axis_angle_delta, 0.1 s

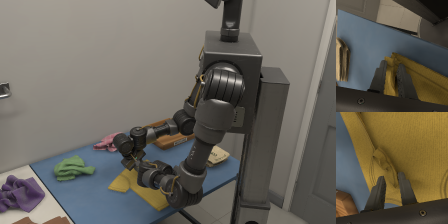R 385 -161 834, -34 -37 -86, 56 66 -50, 24. L 165 -65 831, -49 -51 -71, 45 54 -71, 20. Base. Camera 135 1158 1755, 9 -91 -41, -99 -12 4

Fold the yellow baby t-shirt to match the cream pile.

right position: 0.3 0.3 0.2
left position: 0.3 0.3 0.3; gripper: 2.4
base: 0.0 0.0 0.0
